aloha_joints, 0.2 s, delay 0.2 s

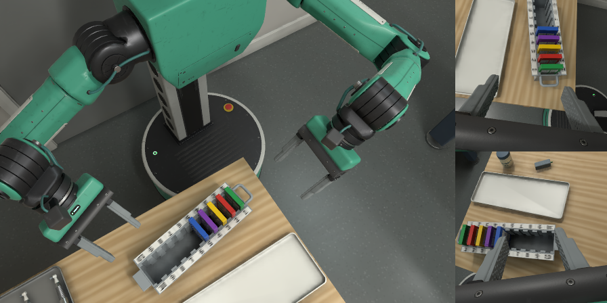R joints 10 69 31 130 -90 95 17, 450 -423 268, 60 27 -75, 33 -94 -7, 60. L joints 76 17 -55 99 -86 84 -17, 535 -84 240, -9 -64 -76, -99 10 3, 82. Torso joints 550. Camera 670 -345 892, -35 26 -90, 59 81 0
[1.325, 0.296, -0.957, 1.730, -1.496, 1.466, -0.290, 0.74, 0.177, 1.200, 0.549, 2.264, -1.574, 1.659, 0.296, 0.55, 0.550]

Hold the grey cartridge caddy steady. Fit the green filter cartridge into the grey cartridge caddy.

[1.376, 0.164, -1.159, 1.794, -1.685, 1.503, 0.043, 0.69, 0.078, 1.256, 0.330, 2.223, -1.753, 1.638, 0.385, 0.45, 0.550]
